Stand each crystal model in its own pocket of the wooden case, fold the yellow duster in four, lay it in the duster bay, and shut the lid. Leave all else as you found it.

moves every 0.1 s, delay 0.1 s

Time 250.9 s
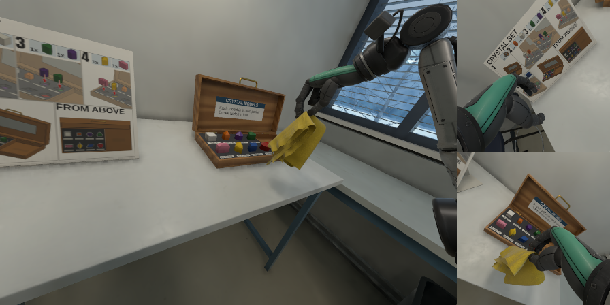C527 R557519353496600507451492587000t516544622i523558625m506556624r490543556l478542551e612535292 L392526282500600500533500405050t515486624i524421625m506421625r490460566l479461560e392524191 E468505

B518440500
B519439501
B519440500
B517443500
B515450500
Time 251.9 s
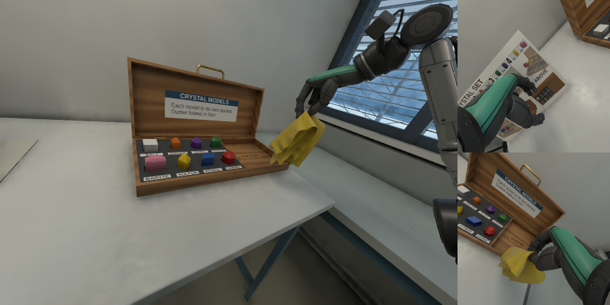C527 R557519353496600506451492587000t516544622i523558625m506556624r490543556l478542551e610535289 L392526282500600500533500405050t515486624i524421625m506421625r490460566l479461560e389524189 E468505

hold
hold
hold
hold
hold
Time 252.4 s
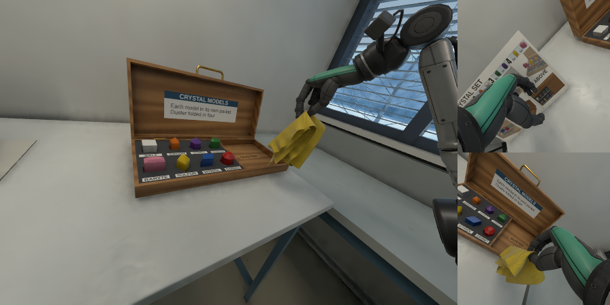C527 R557519353496600507451492587000t516544622i523558625m506556624r490543556l478542551e610535289 L392526282500600500533500405050t515486624i524421625m506421625r490460566l479461560e389524189 E468505

hold
hold
hold
hold
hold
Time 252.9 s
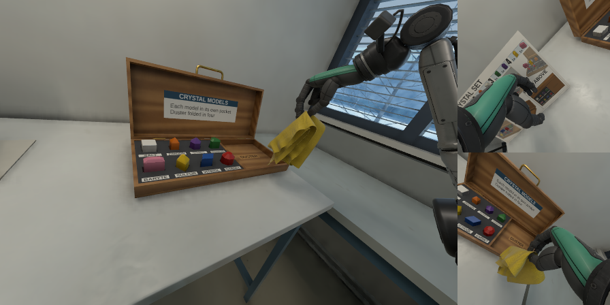C527 R557519353496600507451492587000t516544622i523558625m506556624r490543556l478542551e610535289 L392526282500600500533500405050t515486624i524421625m506421625r490460566l479461560e389524189 E468505

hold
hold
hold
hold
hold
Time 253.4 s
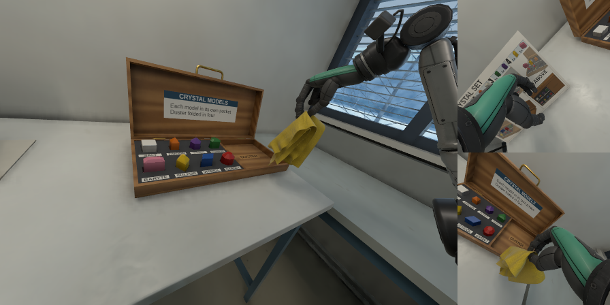C527 R557519353496600507451492587000t516544622i523558625m506556624r490543556l478542551e610535289 L392526282500600500533500405050t515486624i524421625m506421625r490460566l479461560e389524189 E468505

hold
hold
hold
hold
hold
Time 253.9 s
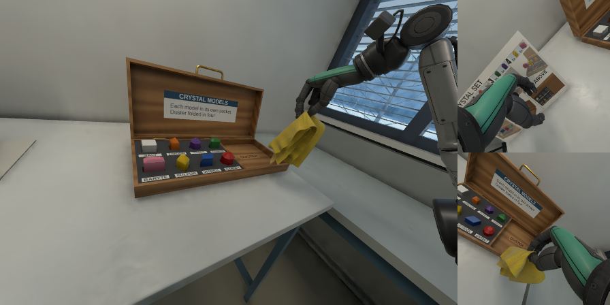C527 R557519353496600507451492587000t516544622i523558625m506556624r490543556l478542551e610535289 L392526282500600500533500405050t515486624i524421625m506421625r490460566l479461560e389524189 E468505

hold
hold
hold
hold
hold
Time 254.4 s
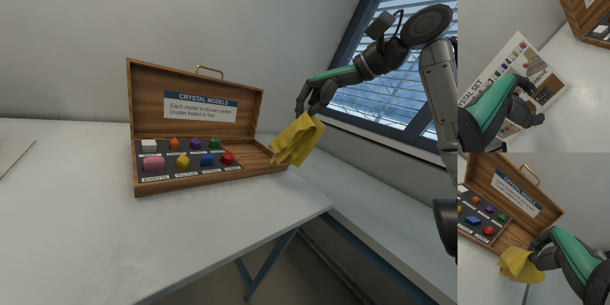C527 R557519353496600507451492587000t516544622i523558625m506556624r490543556l478542551e610535289 L392526282500600500533500405050t515486624i524421625m506421625r490460566l479461560e389524189 E468505

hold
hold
R501503498500505500500
R501508496500510501500
R501515494500516502500
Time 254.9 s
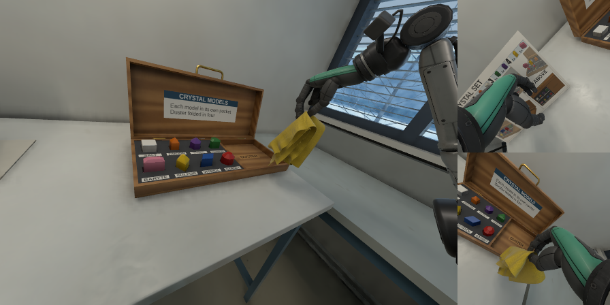C527 R557519353496600507454492588000t516544622i523558625m506556624r490543556l478542551e610535289 L392526282500600500533500405050t515486624i524421625m506421625r490460566l479461560e389524189 E468505

R501521493499519502500
R499526496499517502500
R497527501500513502500
R493524510501507501500
R490520518502503501500
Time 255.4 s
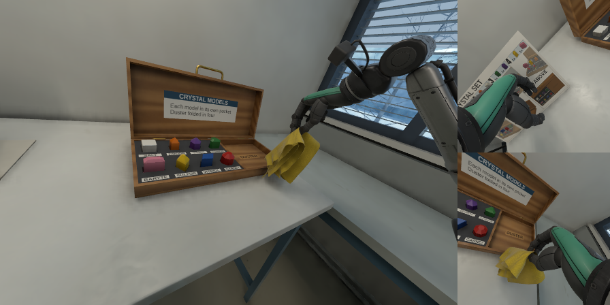C527 R556533352495600508483491598000t516544622i523557625m506556624r490543556l478542551e616538282 L392526282500600500533500405050t515486624i524421625m506421625r490460566l479461560e389524189 E468505

R486517524502500501500
R484514527503499502500
R484515529504497502500
R484516529504496501500
R484517528504495501500
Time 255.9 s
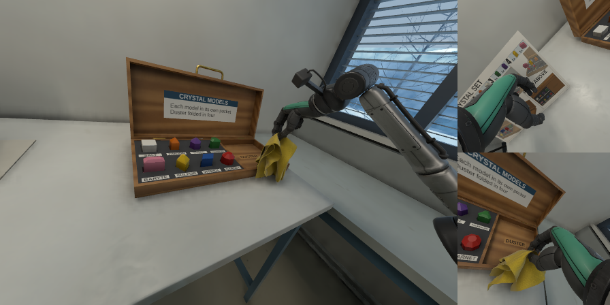C527 R549542366493599513481486597000t516544622i523557625m506556624r490543556l478542551e612540288 L392526282500600500533500405050t515486624i524421625m506421625r490460566l479461560e389524189 E468505

R484519528505494501500
R484519528505494501500
R484518528505494501500
R484518528505494501500e489501511
R484519527505493501500
